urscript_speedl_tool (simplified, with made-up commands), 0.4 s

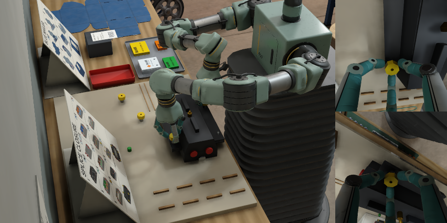R 113 1188 1549, -11 99 -3, 26 0 -96, 33, tips 0 -24 146, 19 12 145, -24 11 147. L -11 1188 1352, 11 99 3, 70 -10 71, 31, tips 0 24 147, 20 -11 145, -21 -10 146. Base. Camera 1291, -2 62 78, 100 2 0

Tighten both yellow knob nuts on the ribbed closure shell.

right: speedl(in_tool([0.002, 0.001, -0.023, 0.00, 0.00, -1.55]), a=5)
right: rq_move(192)
right: set_thumb([0.000, -0.002, 0.000])
right: set_index([0.004, 0.001, 0.003])
right: set_middle([0.003, 0.002, 0.000])
left: speedl(in_tool([0.002, -0.001, -0.022, 0.00, -0.01, -1.45]), a=5)
left: rq_move(194)
left: set_thumb([0.000, 0.003, 0.000])
left: set_index([0.003, -0.003, 0.003])
left: set_middle([-0.002, -0.005, 0.000])
set_base([0.000, 0.000, 0.000])
